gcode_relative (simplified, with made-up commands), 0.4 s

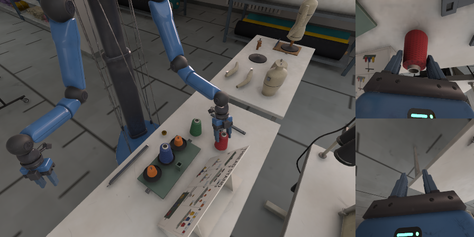R 434 -551 134, 19 -8 -98, 40 92 0, 40. L 642 258 86, 36 -8 -93, 21 98 0, 62. Base. Camera 1010 -264 884, -57 36 -74, 55 84 -1

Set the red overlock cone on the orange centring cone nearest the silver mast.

T2 G91 G1 X0.2 Y-2.3 Z8.6 A0.0 B0.0 C0.0 S43.6
